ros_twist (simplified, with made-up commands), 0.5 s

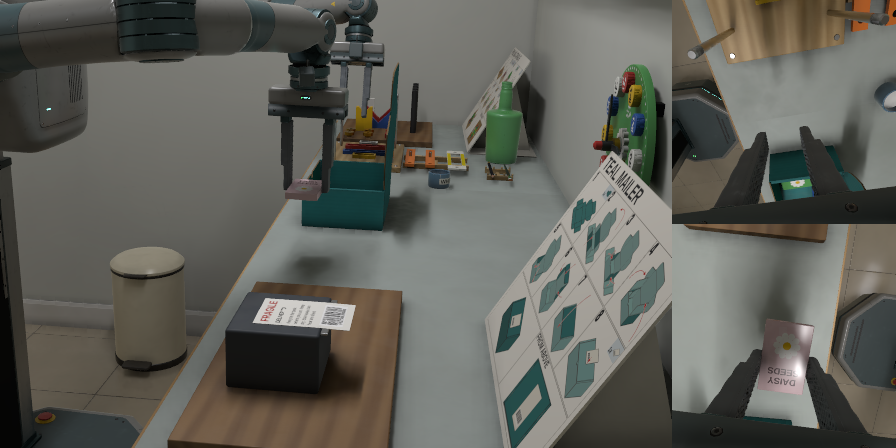R 614 -92 974, 0 -1 -100, -100 1 0, 54. L 612 512 1001, 1 -34 -94, 100 3 0, 40. Base. Camera 869 -1443 1332, -14 94 -30, 99 16 3

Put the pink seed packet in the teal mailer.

right_twist: {linear: {x: 0.003, y: 0.270, z: -0.004}, angular: {x: 0.01, y: -0.01, z: 0.04}}
right_gripper: {position: 0.052}
left_twist: {linear: {x: 0.000, y: 0.000, z: 0.000}, angular: {x: 0.00, y: 0.00, z: 0.00}}
left_gripper: {position: 0.040}
cmd_vel: {linear: {x: 0.000, y: 0.000}, angular: {z: 0.000}}
